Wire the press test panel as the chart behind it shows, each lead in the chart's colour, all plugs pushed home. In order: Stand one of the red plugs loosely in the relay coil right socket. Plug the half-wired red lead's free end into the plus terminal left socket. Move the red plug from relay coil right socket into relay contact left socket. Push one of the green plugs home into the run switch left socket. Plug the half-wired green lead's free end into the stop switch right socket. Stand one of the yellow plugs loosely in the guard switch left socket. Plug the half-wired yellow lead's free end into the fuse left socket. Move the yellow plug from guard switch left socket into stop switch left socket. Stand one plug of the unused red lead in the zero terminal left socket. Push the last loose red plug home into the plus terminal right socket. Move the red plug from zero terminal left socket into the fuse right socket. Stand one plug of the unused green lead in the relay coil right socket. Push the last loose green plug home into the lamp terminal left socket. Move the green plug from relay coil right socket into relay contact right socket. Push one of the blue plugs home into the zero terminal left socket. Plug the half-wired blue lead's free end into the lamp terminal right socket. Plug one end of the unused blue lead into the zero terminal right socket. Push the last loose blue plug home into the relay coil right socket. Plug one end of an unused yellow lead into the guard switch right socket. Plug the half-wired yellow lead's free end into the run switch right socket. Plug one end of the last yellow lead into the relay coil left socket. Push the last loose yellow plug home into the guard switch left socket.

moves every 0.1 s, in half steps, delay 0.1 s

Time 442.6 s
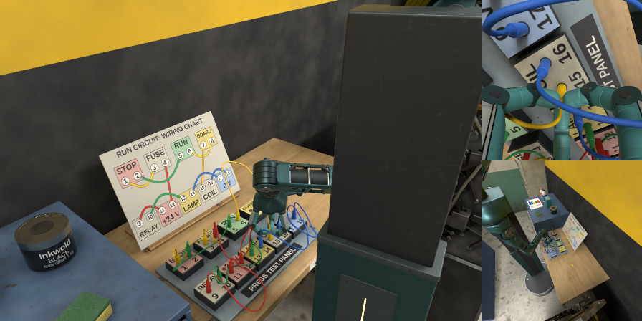C529 R512672460500600501480501402007t500488636i510506636m490506637e575613444

R502462497496498505500t500492501i507504501m494504500
R509446495490498510500t500496502i506503502m495503502
R511434496489510524500t500494501i506504501m494504501
R510430497491526537500
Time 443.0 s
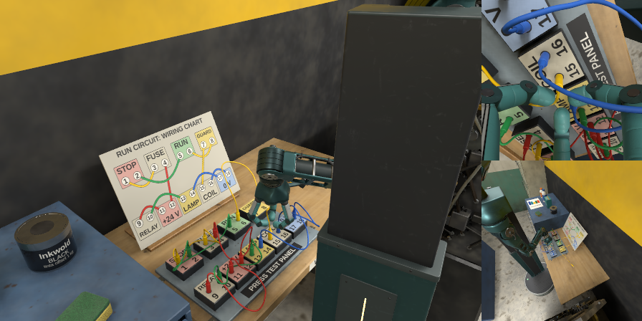C529 R513660459490599495478493403019t500482637i515509636m485509636e580614444

R510434500491540544500
R509442507487550546500
R514460527485556544500
R518478545484558543500
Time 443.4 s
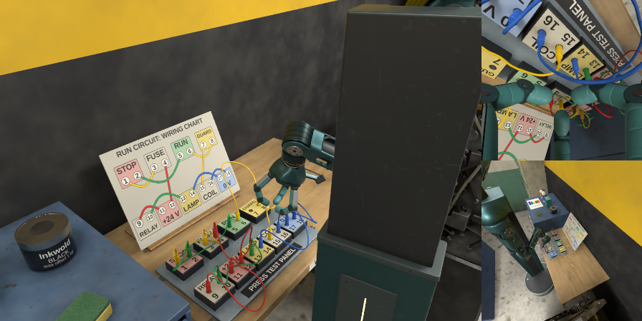C529 R514648461456590497451473417024t500480637i518510637m482510637e593615444

R519492556484560543500
R520502559483562540500
R519506556484562536500
R518508555483562535500
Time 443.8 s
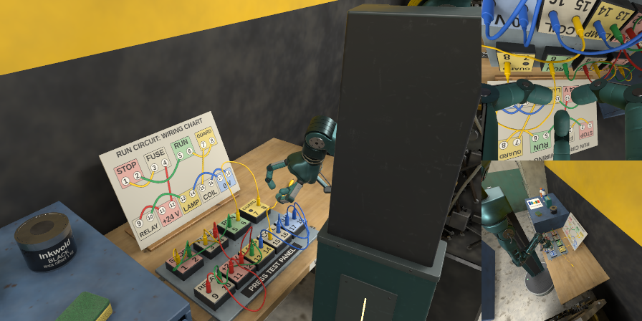C529 R517646473434575510433449446024t500480637i518510637m482510637e603614441

R518510555483564535500
R518512555484566533500
R516512554482564532500
R515512552482564532500
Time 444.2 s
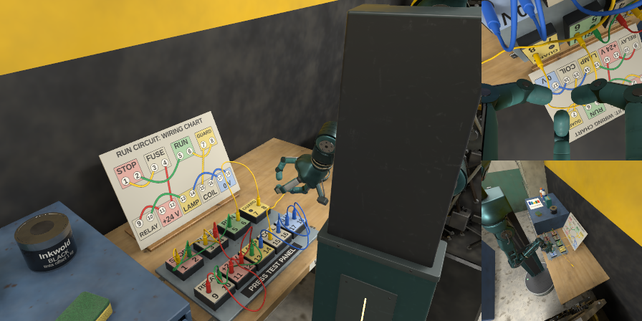C529 R521648487428558539435424493024t500480637i518510637m482510637e610612435

R515512552482566529500
R515514552482566529500
R515514552482566529500
R513516551481566531500
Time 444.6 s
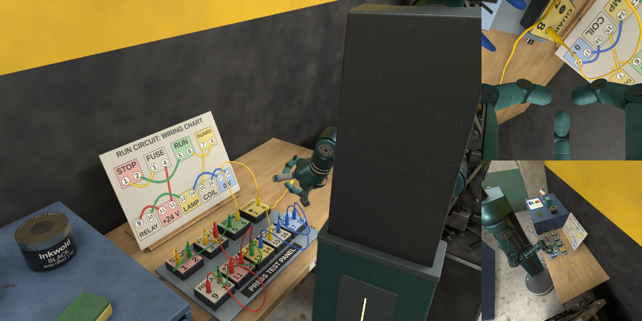C529 R525651500442550564460414532024t500480637i518510637m482510637e608613435

R511518550481566531500
R514520550480566528500
R514520550480566528500
R513522548479566529500
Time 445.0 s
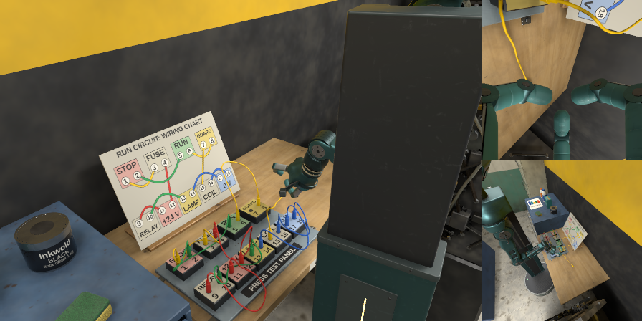C529 R528655510465551579497415553024t500480637i518510637m482510637e603613436

R513522548479564529500
R513522548479564529500
R513522548479566529500
R513524548479566529500
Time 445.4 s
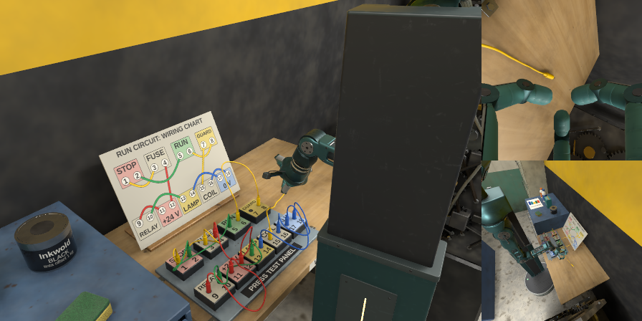C529 R531660521493559581543429556024t500480637i518510637m482510637e595614441

R513524548478564531500
R513524548478564531500
R514524550478564531500
R514522550478562531500
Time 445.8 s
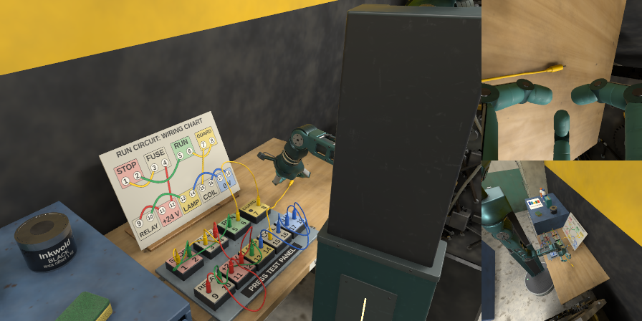C529 R534666531515572567580451535024t500480637i518510637m482510637e586614449

R514522550478560531500
R514520544479556529500
R507512526487534520500
R504504508497512508500
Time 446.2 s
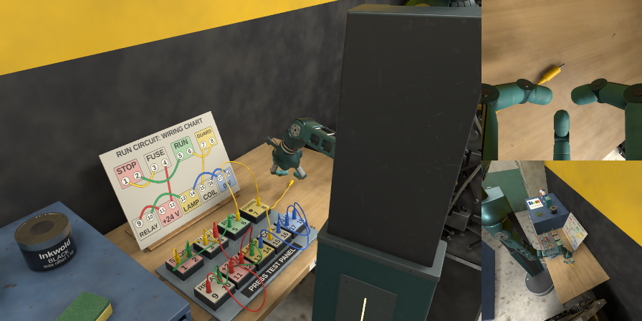C529 R537671541522587545597475501024t500480637i518510637m482510637e580612461

hold
hold
hold
hold
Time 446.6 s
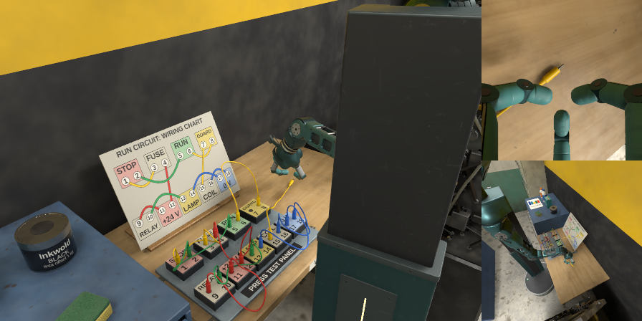C529 R538671541522587545597475500024t500480637i518510637m482510637e580612461

R500518513498496499500
R500536526498494499500
R502548530500494500500
R503552525500494500500
